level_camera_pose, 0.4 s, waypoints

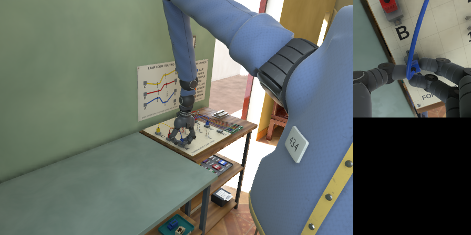R 58 646 1148, -4 99 10, 93 0 37, 4, tips 0 -15 159, 15 18 161, -15 5 159. Base. Camera 684, 2 40 92, 100 -5 0
R515662537496599510593500537004t500500500i500500500m500500500 B500500500

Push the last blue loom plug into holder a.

R515662537496599510593500537000t500517490i500485492m500490494
